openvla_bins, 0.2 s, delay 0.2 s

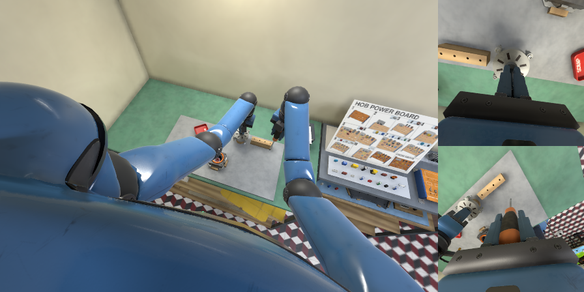R 261 -51 801, 0 50 87, 71 61 -35, 30. L 125 -83 968, 0 50 87, -95 -28 16, 7. Base. Head 25 60. Camera 912, 0 -49 -87

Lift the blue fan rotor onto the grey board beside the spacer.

128 128 128 128 128 128 66 128 130 131 128 128 128 1 128 128 128 128 128
